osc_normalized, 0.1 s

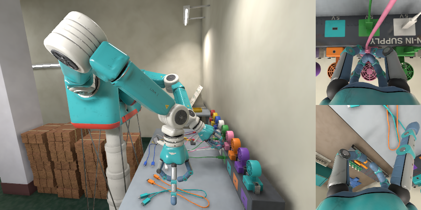R 406 -383 133, -1 0 -100, 100 9 0, 13, tips 0 -13 111, 90 0 114, 0 13 111, -92 0 112. L 594 -41 108, 77 4 -64, -48 69 -54, 3, tips 0 12 121, 13 0 121, 0 -4 117, -5 0 116. Base. Camera 467 -827 465, -22 96 -19, 97 22 -5

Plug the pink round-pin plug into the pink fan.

[0.000, 0.000, 0.000, 0.000, 0.000, 0.000, 0.79, 0.000, 0.000, 0.000, 0.000, 0.000, 0.000, 0.000, 0.000, 0.000, 0.000, 0.000, 0.000, -0.031, 0.008, 0.005, 0.000, 0.000, 0.000, 1.00, 0.000, 0.000, 0.000, 0.000, 0.000, 0.000, 0.000, 0.000, 0.000, 0.000, 0.000, 0.000, 0.000, 0.000, 0.000]
